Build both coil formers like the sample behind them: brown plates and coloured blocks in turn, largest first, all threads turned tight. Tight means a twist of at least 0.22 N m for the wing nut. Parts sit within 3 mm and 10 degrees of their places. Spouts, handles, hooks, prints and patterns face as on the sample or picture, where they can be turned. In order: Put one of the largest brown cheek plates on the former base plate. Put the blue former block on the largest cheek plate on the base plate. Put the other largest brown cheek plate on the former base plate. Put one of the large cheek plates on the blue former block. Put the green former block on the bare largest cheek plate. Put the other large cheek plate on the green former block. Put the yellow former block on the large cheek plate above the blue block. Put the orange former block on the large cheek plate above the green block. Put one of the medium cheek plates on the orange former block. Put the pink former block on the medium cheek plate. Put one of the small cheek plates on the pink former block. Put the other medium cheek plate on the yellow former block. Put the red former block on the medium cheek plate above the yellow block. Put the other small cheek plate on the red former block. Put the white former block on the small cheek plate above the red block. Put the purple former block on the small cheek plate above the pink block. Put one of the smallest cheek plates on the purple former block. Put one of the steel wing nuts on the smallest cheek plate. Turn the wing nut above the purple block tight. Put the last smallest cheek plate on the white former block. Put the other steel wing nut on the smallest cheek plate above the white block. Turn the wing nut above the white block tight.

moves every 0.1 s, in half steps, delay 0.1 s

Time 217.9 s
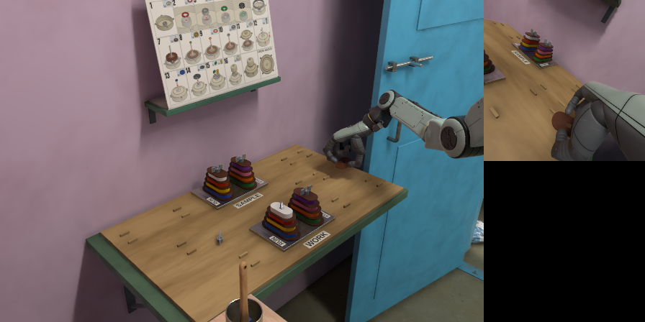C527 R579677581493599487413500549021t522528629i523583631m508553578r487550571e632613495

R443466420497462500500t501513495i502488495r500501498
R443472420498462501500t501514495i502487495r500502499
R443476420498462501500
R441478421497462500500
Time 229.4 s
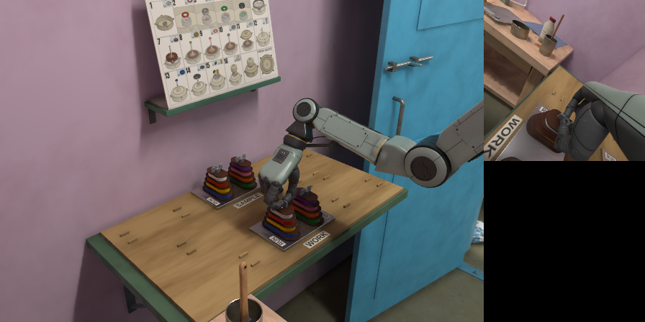C527 R523669507500600500426500433005t522538629i524571630m508554575r486552568e604617473

R503496498500508500500i500501500
R506496498500512500500t500499500i500501500
R507496499500514500500t500496500i500503500
R509496498500518500500t500493501i499508500m500499504r500499503
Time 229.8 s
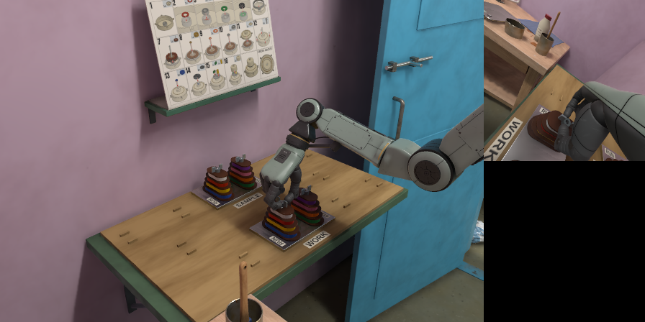C527 R524668507500600500422500438007t522537628i524573630m508554575r486551568e606619472

R510496497500522500500t500491501i498510500m500499507r500499506
R512496496500524500500t500490501i498512500m500501508r500500508
R514496495500528500500t499490503i498511502m500500507r500499507
R515494496500532500500t497490509i498511507m500500506r500499506
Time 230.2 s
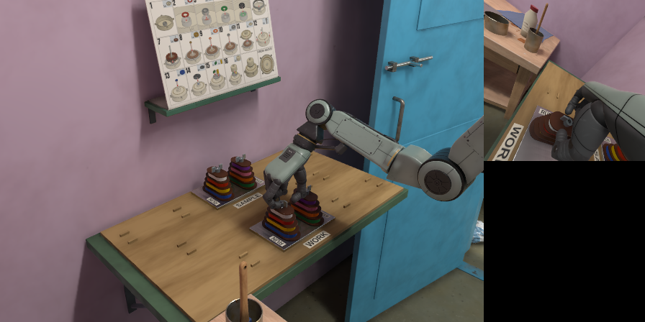C527 R526667506500600500413500450021t522528629i523583630m508553582r487550573e611623467

R516494495500536500500t497490514i498508511m500499505
R518492494500538500500t499491514i498511516
R518490494501538502500t501491510i499505511
R516486495501534502500t502495505i500502506m500500501
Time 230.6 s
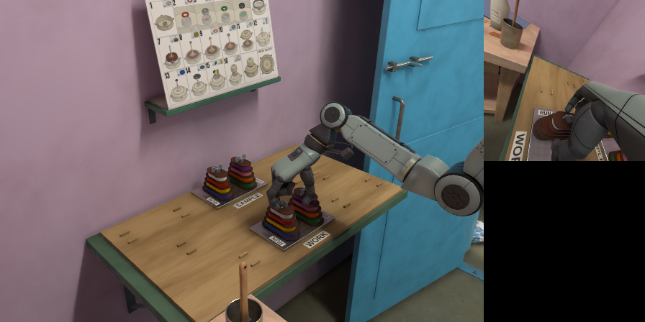C527 R530666505500600499403500475041t519514643i520597643m508553589r487549579e618628460

R514488495500528500500t502497502i500503502
R506494498500518500500t502499501
R502498499
Rt498500500
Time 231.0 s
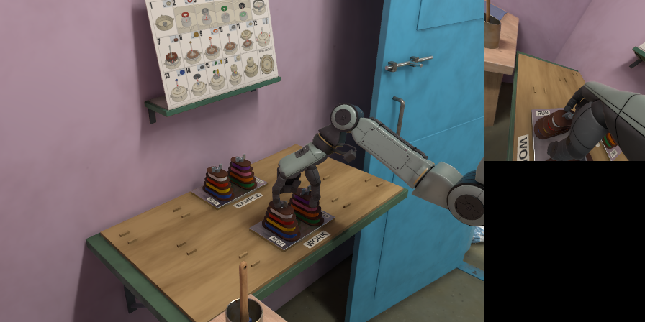C527 R532663504499600500400499497050t522509649i519603650m508553589r487549579e623630455

hold
R498500501t498500500
R495500506
R491500515
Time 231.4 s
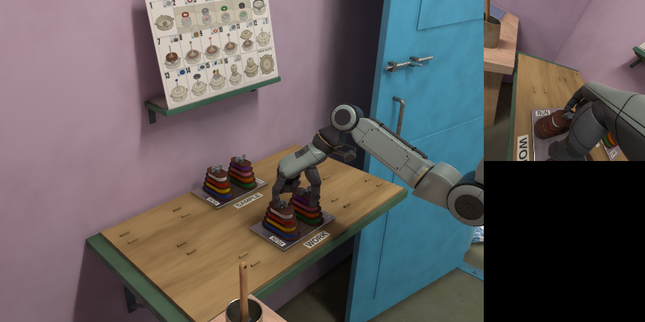C527 R532663504499600500400499497050t520509649i519604650m508553589r487549579e623630455

R493500523
R499500531
R513500533
R529500528
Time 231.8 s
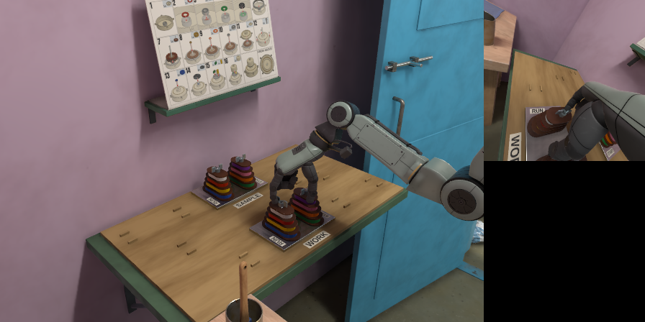C527 R531663510499600500400499496051t519509649i520605650m508553589r487549579e621629458

R539500515502500499500i500498500
R543500497
R536500477i500496501
R523500464i500495501
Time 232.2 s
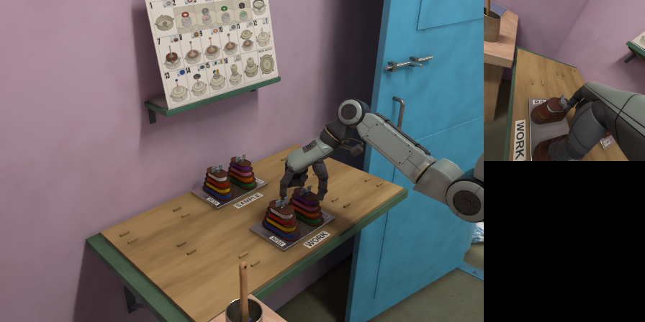C527 R539663512500600500400500496052t519509649i519606650m508553589r487549579e624630457

R502500458
R485500458i501496500
R468500472
R457500488
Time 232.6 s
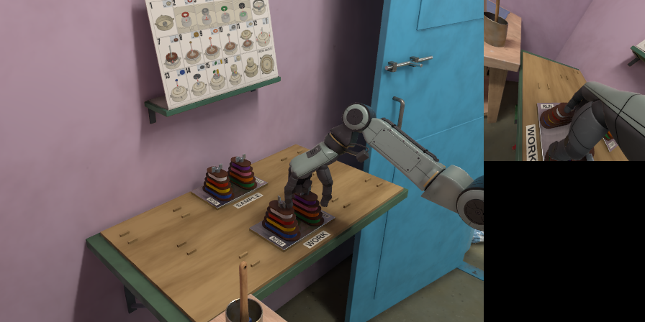C527 R539663503500600501400500497048t519509649i519600650m508553589r487549579e628632452

R458500508i501503500
R466500524i501505500
R482500539i501506500
R500500546i500506499
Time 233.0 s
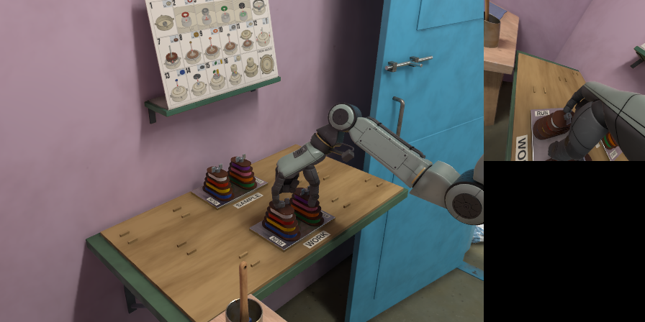C527 R531663506500600500400500496049t520509649i521600650m508553589r487549579e622630455

R519500541i499504499
R535500529i498501499
R543498507
R544498488i498496500
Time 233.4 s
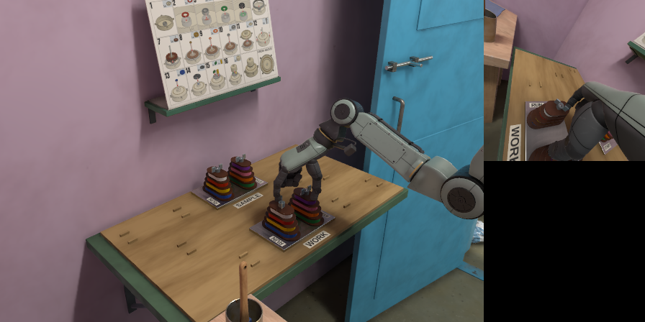C527 R535663513500600500400500496053t519509649i520608649m508553589r487549579e622629459

R531500471i499495501
R515502461i500494501
R495502458i501494501
R479502463
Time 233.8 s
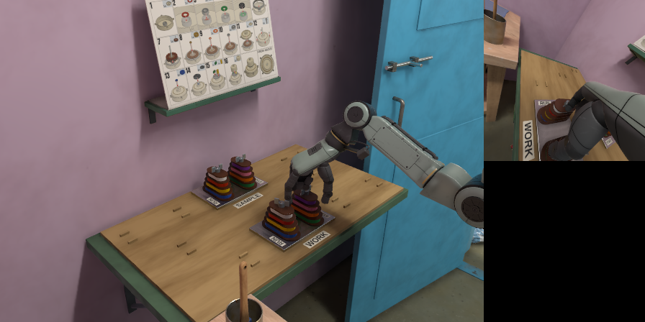C527 R541663507500600501400500497050t519509649i518604650m508553589r487549579e627631454

R464500477i502499500
R457500493i502501500
R461500515i502503500
R472500532i501505500
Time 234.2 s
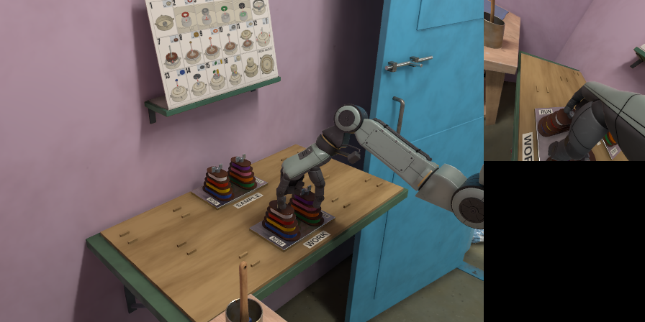C527 R533663503500600500400500496048t520509649i520599650m508553589r487549579e625631453

R488498543i500505500
R506498544i499505500
R525500536i498503500
R540500522i498500500
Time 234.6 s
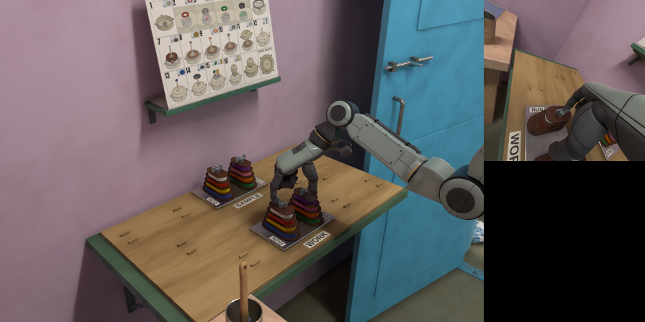C527 R532663511500600500400500496051t520509649i521606650m508553589r487549579e621629458

R544500501i498498500
R539500482i498496500
R525500468i499495500
R511500459i500494500
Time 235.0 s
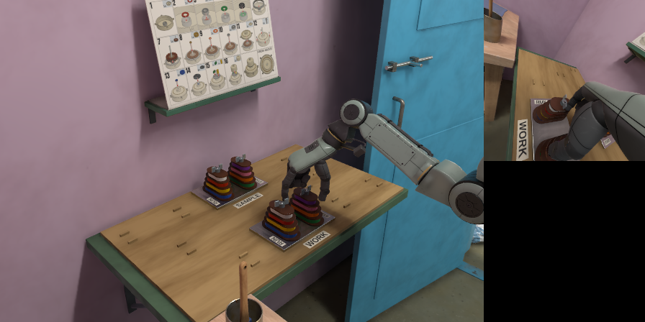C527 R540663510500600500400500497052t519509649i518607650m508553589r487549579e625630456

R491500459i502495500
R473502465i502496500
R459500484
R456500502i502501501
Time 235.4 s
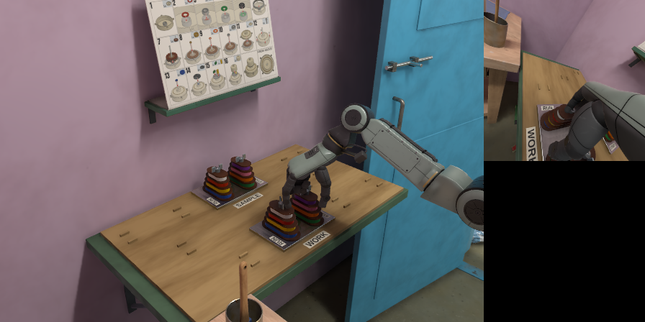C527 R538663503500600500400500497048t520509649i519599650m508553589r487549579e627632452

R463500521i501504501
R477500536i501506501
R496498544i500506500
R514500545i499505499
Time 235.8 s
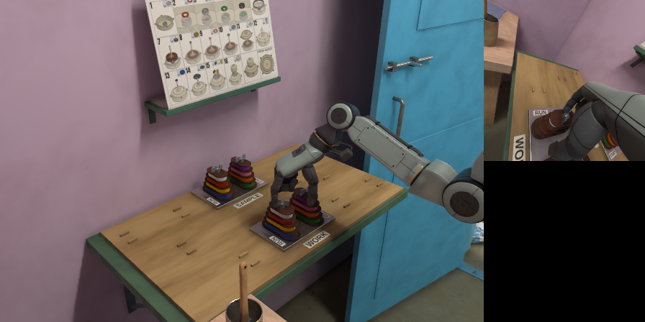C527 R531663507500600500400500496049t520509649i521602651m508553589r487549579e621629456

R532500531
R542500515i498499499
R544500494i498497500
R537500476i499495500
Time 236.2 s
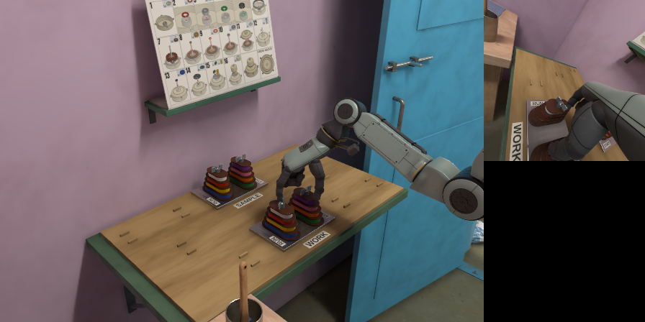C527 R537663513500600500400500496053t519509649i519609649m508553589r487549579e623629458

R520500464i500494501
R502500458i501494501
R483500462i501495501
R469500473
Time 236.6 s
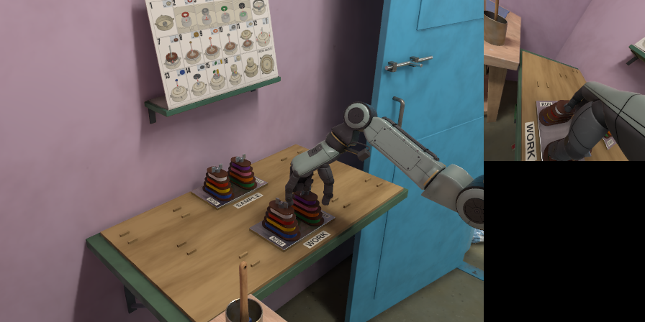C527 R541663505500600500400500497050t519509649i518602650m508553589r487549579e628632453

R466500489i501500500
R466500501
R470500513i501505500
R478500520
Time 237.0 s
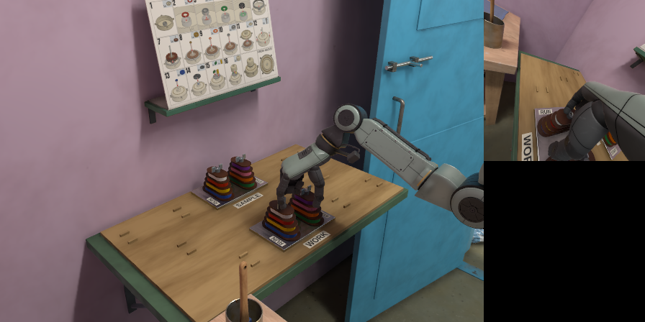C527 R534663503500600500400500496047t520509649i520596650m508553589r487549579e625631453

R486500521i500509499
R493500521i499510499
R495500514i498510499
R496500505i498509499
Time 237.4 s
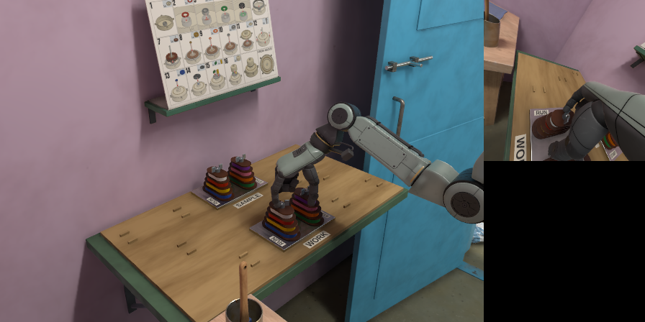C527 R531663506500600500400500495049t520509649i522601650m508553589r487549579e622630456

R501498494i497508499
R502498486i497506499
Ri497503500
R502500496i499497501
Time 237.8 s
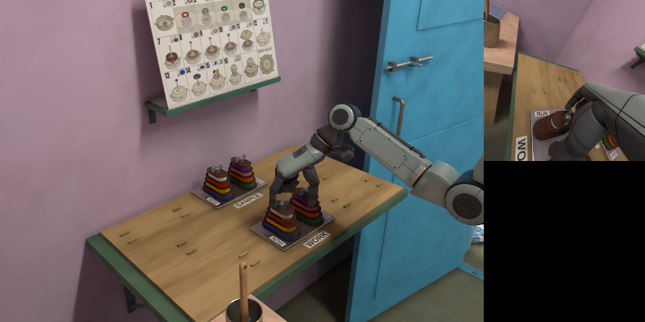C527 R531663504500600500400500496053t519509649i519609649m508553589r487549579e622630455

Ri501495501
Ri501495501
R498500501500498500500t500501500i501499500
R496500501500488500500t500503498i500497500
